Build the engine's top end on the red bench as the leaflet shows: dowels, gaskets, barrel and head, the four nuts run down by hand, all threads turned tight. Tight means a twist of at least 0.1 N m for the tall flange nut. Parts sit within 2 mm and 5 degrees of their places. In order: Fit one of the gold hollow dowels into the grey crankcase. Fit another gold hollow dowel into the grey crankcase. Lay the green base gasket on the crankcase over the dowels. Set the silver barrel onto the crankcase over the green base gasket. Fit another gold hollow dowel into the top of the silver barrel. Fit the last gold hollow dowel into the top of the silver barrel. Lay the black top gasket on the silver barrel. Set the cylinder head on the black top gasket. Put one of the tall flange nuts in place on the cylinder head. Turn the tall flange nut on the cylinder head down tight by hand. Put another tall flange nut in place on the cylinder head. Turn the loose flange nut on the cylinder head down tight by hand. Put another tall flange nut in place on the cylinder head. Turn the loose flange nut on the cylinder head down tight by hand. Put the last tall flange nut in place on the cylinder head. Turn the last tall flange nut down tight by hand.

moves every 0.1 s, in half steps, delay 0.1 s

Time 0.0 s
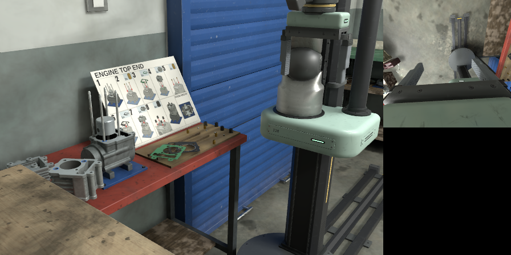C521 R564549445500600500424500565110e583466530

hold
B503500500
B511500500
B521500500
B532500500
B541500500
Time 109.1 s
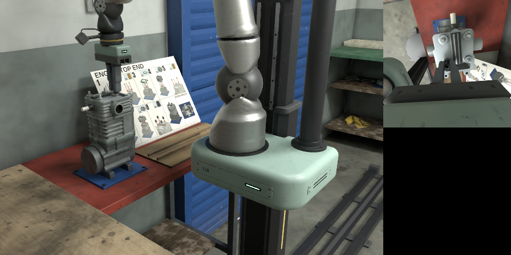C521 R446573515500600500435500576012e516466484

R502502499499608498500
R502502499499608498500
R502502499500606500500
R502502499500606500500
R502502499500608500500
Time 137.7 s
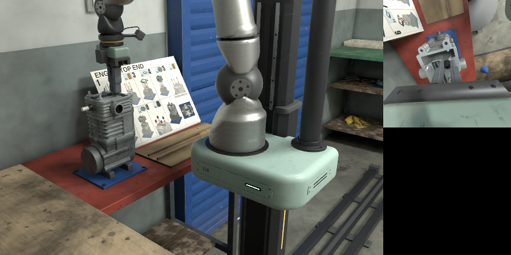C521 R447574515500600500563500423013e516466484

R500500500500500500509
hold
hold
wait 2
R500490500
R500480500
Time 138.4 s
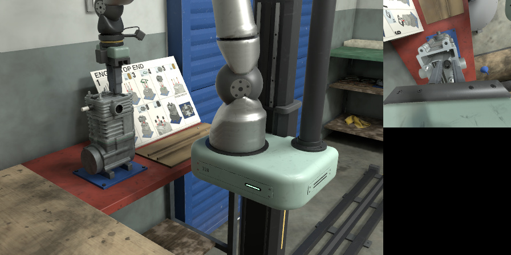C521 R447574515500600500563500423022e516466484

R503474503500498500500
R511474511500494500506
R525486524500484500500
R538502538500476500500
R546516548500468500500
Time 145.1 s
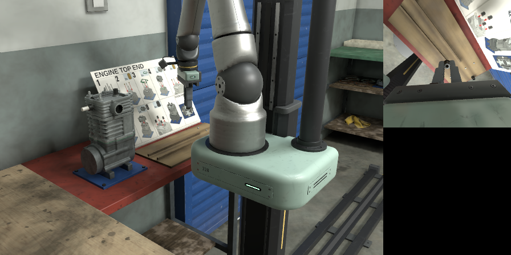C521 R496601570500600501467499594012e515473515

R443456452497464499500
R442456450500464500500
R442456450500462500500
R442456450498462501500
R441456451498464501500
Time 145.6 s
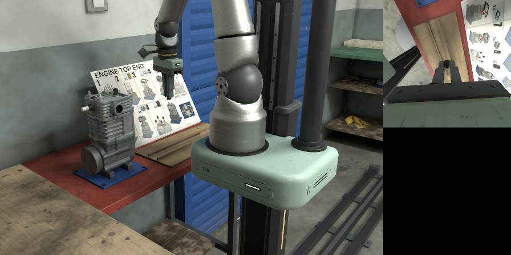C521 R480589556500600500436500577012e517468501

R442454450500464500500
R443456452500464500500
R443456452500464500500
R442456450498464501500
R442458450498464501500
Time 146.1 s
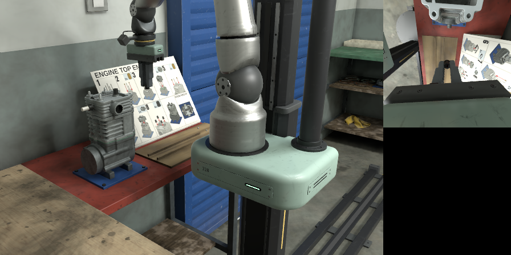C521 R464576543500600500413500550012e519466492

R442462450500464500500
R441468451500462500500
R439476448500462500500
R436488446498464501500
R436498445498464501500e476506515
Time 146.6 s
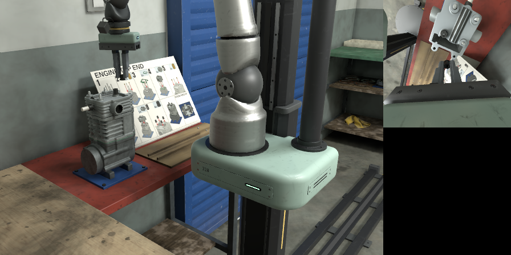C521 R447566529501600500401501516012e517466490

R436506445500464500500e469508519
R437510448501466502500
R448510454499472503500
R465508469498480501500
R481504486500490500500
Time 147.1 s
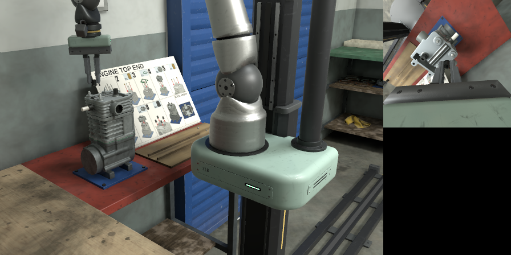C521 R430568515500600500401500484012e509468494

R494502496
hold
hold
hold
R500502500
R500506500
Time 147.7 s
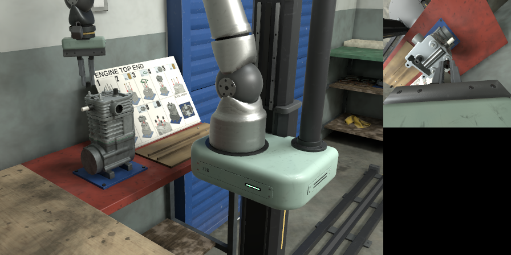C521 R428568513500600500402500479012e507469494

R500510500
R500512500
R500514500
R500514500
R500512500
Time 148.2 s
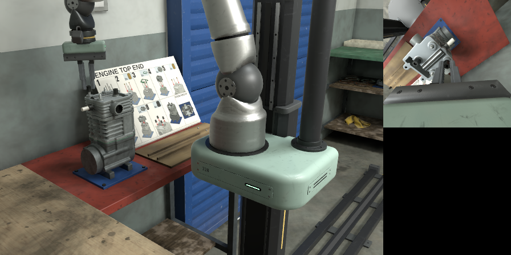C521 R428571513500600500402500479012e506469495

R500508500
R501506502
hold
hold
R500502500500544500500
R500504500500588500500
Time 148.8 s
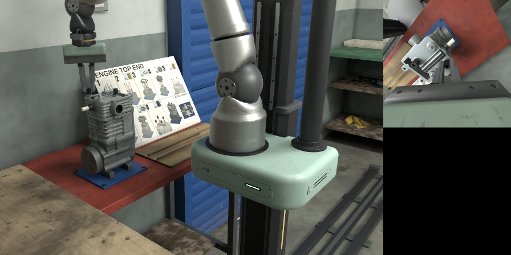C521 R428573513500600500402500479012e505469496

R500502500500602500500
R500502500500604500500
R500502500500606500500
R502504499500606500500
R502504499500606500500
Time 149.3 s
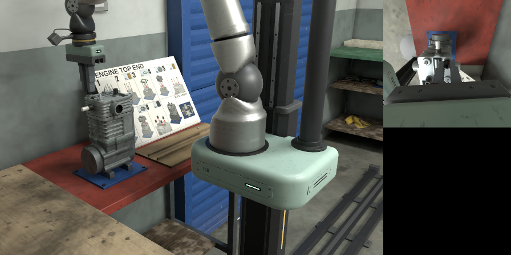C521 R428573513500600500424500565012e504469493

R502504499500606500500
R502502499499604498500e497500499
R502502499499604498500
R502502499500606500500
R502502499500606500500
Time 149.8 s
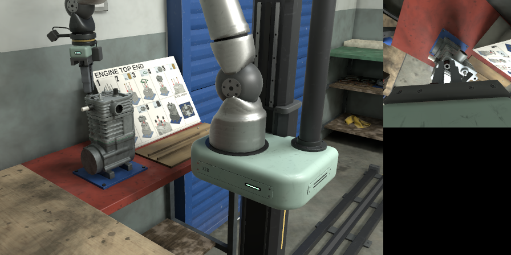C521 R428573513500600500514500599012e503469491

R502502499500604500500
R502502499500604500500
R502502499498604501500
R502502499498606501500
R502502499499606498500
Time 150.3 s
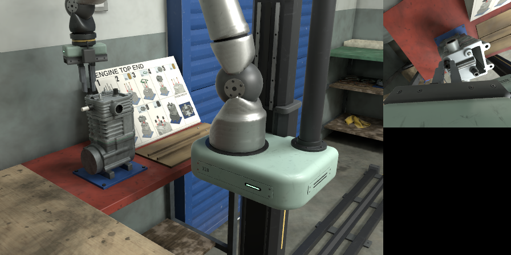C521 R428573513500600500586500551012e503469488

R502502499499604498500
R502502499500604500500e499500498
R502502499500604500500
R502502499500604500500
R500502500500604500500
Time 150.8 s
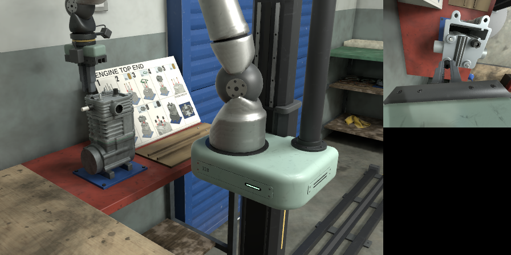C521 R428573513500600500584500446012e502469487

R500502500500604500500
R500502500500598500510
R500502500500560500508
R500502500500520500500
hold
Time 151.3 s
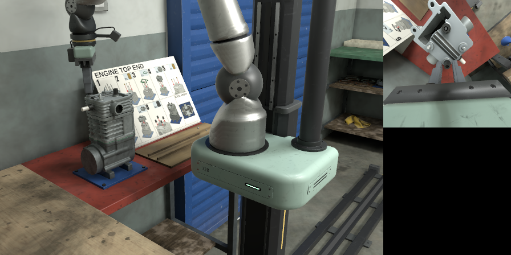C521 R428573513500600500515500401020e501469485

hold
hold
R500500500500456500500
R500500500500410500500
R500500500500396500500
R500500500500396500500
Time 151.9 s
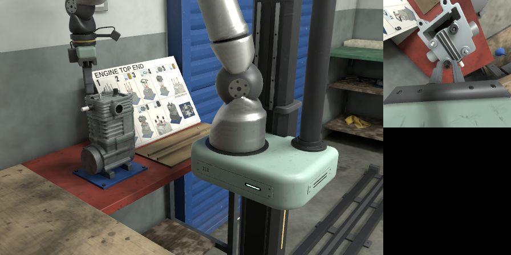C521 R428573513500600500545500411020e501469485

R500500500500394500500e504500516
R500500500500394500500
R500500500500394500500
R499500498500394500500
R500500500500396500500
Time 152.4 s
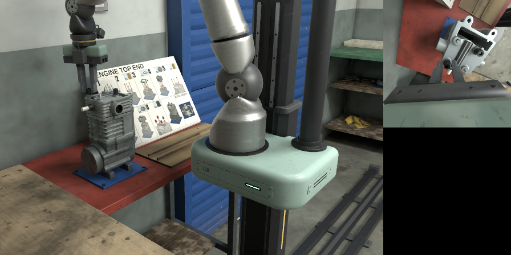C521 R428573513500600500600500491020e502469488

R500500500500396500500
R500500500499394498500
R500500500499396498500
R500500500500396500500
R500500500500394500500
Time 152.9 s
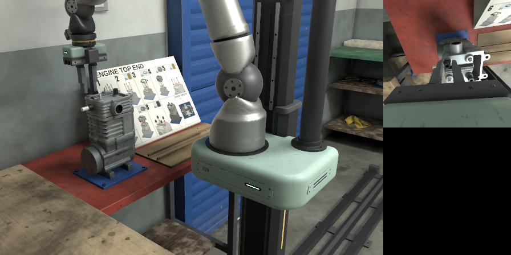C521 R428573513500600500561500579020e503469490

R500500500500394500500
R500500500500396500500
R500498500500396500500e506500515
R500500500500394500500
R501500502500394500500
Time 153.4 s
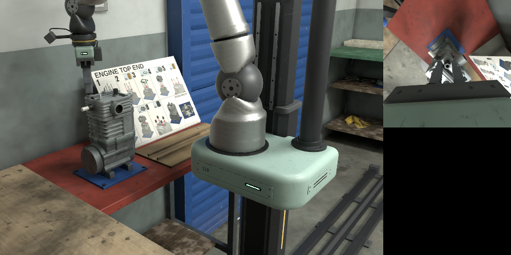C521 R428573513500600500466500594020e504469492

R499500498500394500500
R500500500500396500500
R500500500500396500500
R500500500500394500500
R500500500500394500500
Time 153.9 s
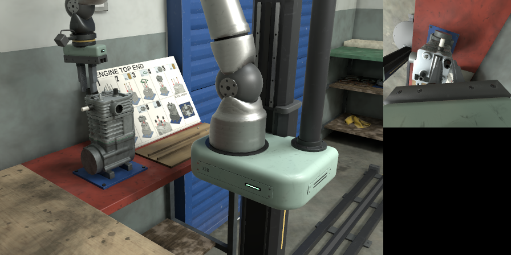C521 R428573513500600500402500521020e504469494

R500500500500396500500
R500500500500402500500
R500500500500438500500
hold
hold
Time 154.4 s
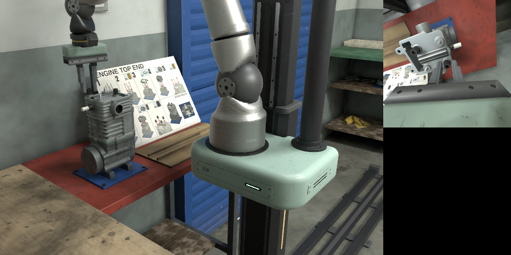C521 R428573513500600500421500439020e505469496

R500500500500502500480
hold
hold
hold
R500500500500506500500
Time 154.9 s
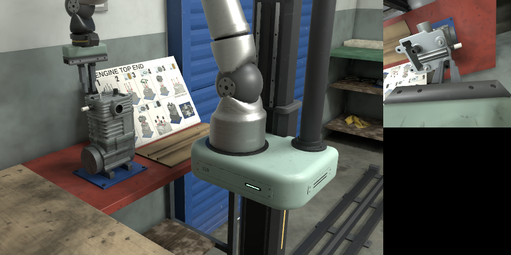C521 R428573513500600500421500439012e505469496

R500500500500544500500e500502504
R500500500500584500500
R500500500500602500500
R500500500500606500500
R501500502500604500500
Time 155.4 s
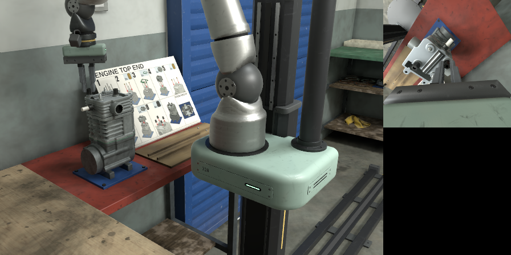C521 R428573513500600500400500498012e505469495

R501500502500604500500
R501500502500606500500
R503500501500606500500
R502500499500604500500
R502500499499604498500
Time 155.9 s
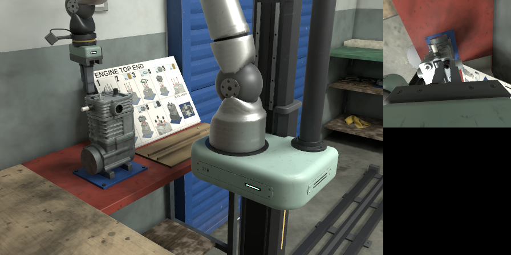C521 R428573513499600500445500583012e504469492

R502500499499606498500
R502500499500606500500
R502500499500606500500
R502500499499604498500e500500500
R502500499499604498500
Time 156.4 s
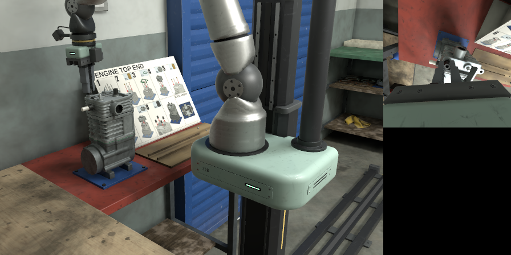C521 R428573513500600500541500591012e503469490

R502500499498606501500
R502500499500606500500
R502500499500604500500
R502500499500604500500
R501500497500606500500
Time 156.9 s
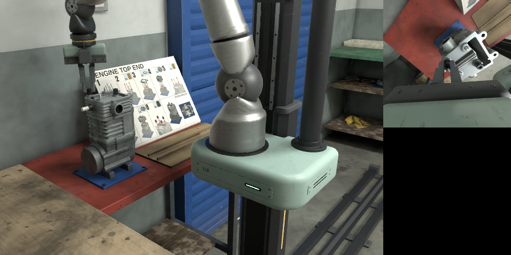C521 R428573513500600500599500515012e503469488

R501500497500606500500
R501500497500604500500
R501500497500604500500
R499500498500606500500
R499500498500606500500e499500498
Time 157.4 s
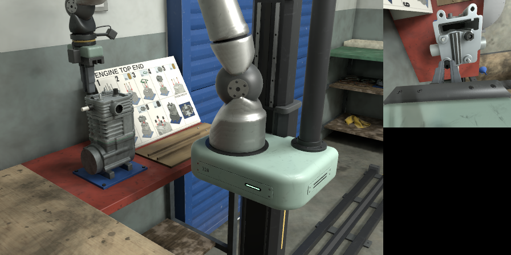C521 R428573513500600500565500424012e502469486

R500500500500598500510
R500500500500560500508
R499500498500520500500
hold
hold
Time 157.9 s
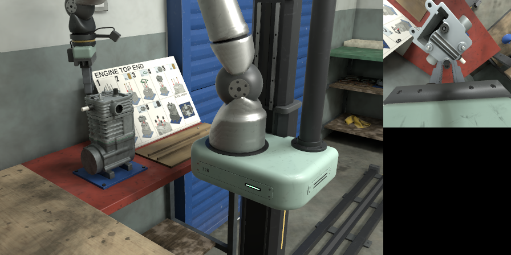C521 R428573513500600500514500401020e501469485

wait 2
R500500500500456500500
R500500500500410500500
R500500500500396500500
R500500500500396500500
R500500500500394500500
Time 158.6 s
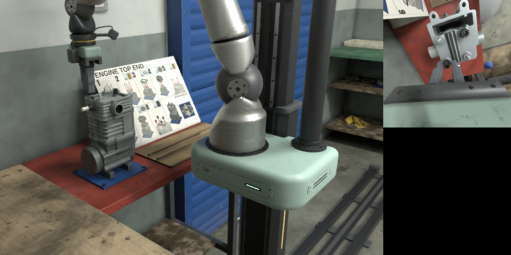C521 R428573513500600500569500428020e502469486

R501500502500394500500
R500500500498394501500
R500500500500394500500
R500500500500396500500
R500500500500396500500e502500514
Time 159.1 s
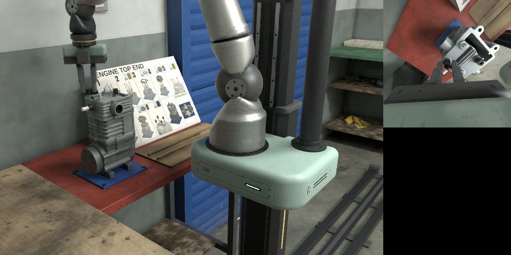C521 R428573513500600500598500521020e502469488

R500500500500394500500
R500500500500394500500
R500500500500396500500
R500500500500396500500
R500500500500394500500
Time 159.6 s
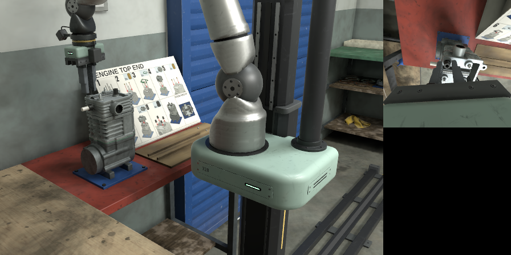C521 R428573513500600500535500594020e503469490

R500500500500394500500
R500500500500396500500
R500500500500396500500
R500500500500394500500
R501500502500394500500e504502516
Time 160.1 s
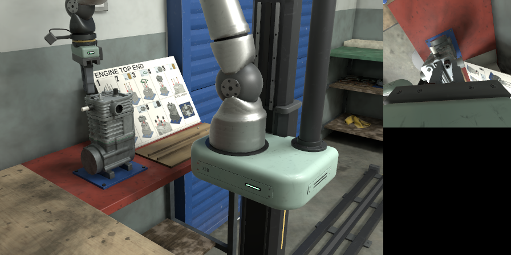C521 R428573513500600499440500580020e504469492

R500500500500396500500
R500500500500396500500
R499500498501394502500
R500500500501394502500
R500500500500396500500
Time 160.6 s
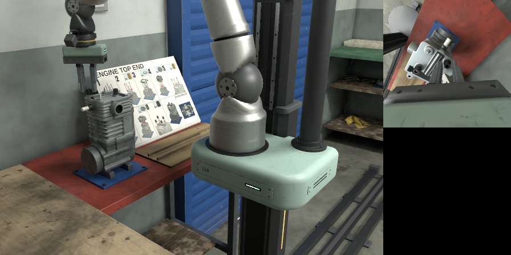C521 R428573513500600500400500491020e505469495

R500502500500402500500
R501500502500440500500
R500500500500480500500
hold
R500500500500500500480
